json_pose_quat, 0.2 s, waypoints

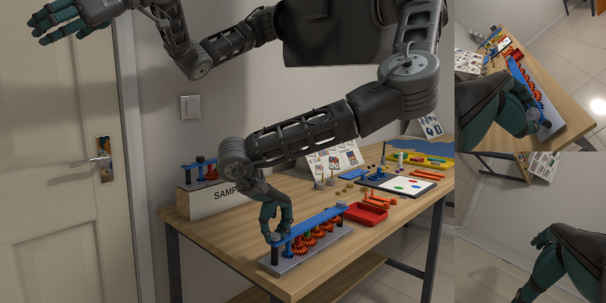R 745 -135 535, 53 -72 -44, 75 64 -15, 96, tips 15 -12 123, 21 106 124, 4 106 125, -13 107 122. L 412 130 91, 0 -1 -100, 100 -7 1, 21, tips 15 -29 124, 24 -64 125, 6 -64 124, -10 -41 58. Base. Camera 923 579 451, -62 -75 -23, -77 64 -2
{"right": {"position": [0.745, -0.135, 0.535], "rotation": [0.449, 0.320, 0.787, -0.278], "gripper": 0.096, "thumb": [0.015, -0.012, 0.123], "index": [0.021, 0.106, 0.124], "middle": [0.004, 0.106, 0.125], "ring": [-0.013, 0.107, 0.122]}, "left": {"position": [0.412, 0.130, 0.091], "rotation": [0.007, 0.733, 0.681, -0.003], "gripper": 0.021, "thumb": [0.015, -0.029, 0.124], "index": [0.024, -0.064, 0.125], "middle": [0.006, -0.064, 0.124], "ring": [-0.010, -0.041, 0.058]}, "base": [0.000, 0.000, 0.000]}

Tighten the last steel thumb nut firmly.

{"right": {"position": [0.745, -0.135, 0.534], "rotation": [0.449, 0.319, 0.787, -0.277]}, "left": {"position": [0.411, 0.130, 0.092], "rotation": [0.005, 0.881, 0.474, -0.003], "gripper": 0.006, "thumb": [0.016, -0.041, 0.120], "index": [0.023, -0.058, 0.123], "middle": [0.005, -0.060, 0.123], "ring": [-0.010, -0.041, 0.057]}}
